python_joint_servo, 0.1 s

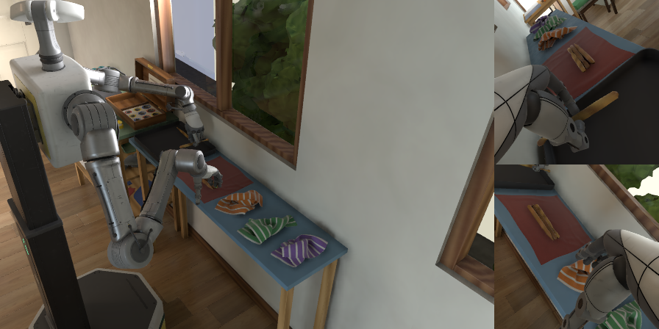R joints -9 34 -15 143 27 -82 11, 416 -264 132, 0 0 -100, 90 43 0, 104, tips 9 -10 133, 25 112 135, 6 113 135, -11 113 131. L joints 47 40 -54 82 93 -64 -60, 628 156 56, 0 0 -100, 10 99 0, 1, tips 18 -39 122, 19 -65 123, 7 -48 70, -11 -45 62. Torso joints 813. Base. Camera -284 -1373 1137, 52 65 -56, 79 -61 3
right.servo_j([-0.164, 0.595, -0.268, 2.488, 0.464, -1.423, 0.198])
right.gripper.move(0.104)
right.move_thumb(0.009, -0.010, 0.133)
right.move_index(0.025, 0.112, 0.135)
right.move_middle(0.006, 0.113, 0.135)
right.move_ring(-0.011, 0.113, 0.131)
left.servo_j([0.818, 0.704, -0.950, 1.440, 1.621, -1.115, -1.055])
left.gripper.move(0.001)
left.move_thumb(0.018, -0.039, 0.122)
left.move_index(0.019, -0.065, 0.123)
left.move_middle(0.007, -0.048, 0.070)
left.move_ring(-0.011, -0.045, 0.062)
torso.move(0.813)
base.move(0.000, 0.000, 0.000)

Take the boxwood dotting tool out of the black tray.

right.move_middle(0.007, 0.113, 0.135)
left.servo_j([0.805, 0.721, -0.951, 1.493, 1.584, -1.079, -0.962])
left.gripper.move(0.000)
left.move_thumb(0.018, -0.042, 0.121)
left.move_index(0.019, -0.061, 0.122)
left.move_ring(-0.011, -0.044, 0.063)
